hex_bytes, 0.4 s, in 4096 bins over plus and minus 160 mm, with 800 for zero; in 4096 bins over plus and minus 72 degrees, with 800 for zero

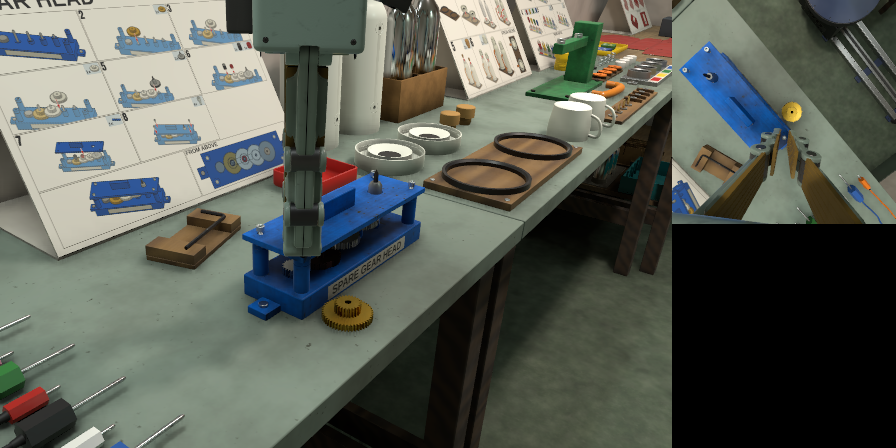R -21 239 505, 0 100 0, 10 0 -100, 14. Base. Camera 331, 2 42 91, 100 -4 0

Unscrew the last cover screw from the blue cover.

800800806800800800F69800800800
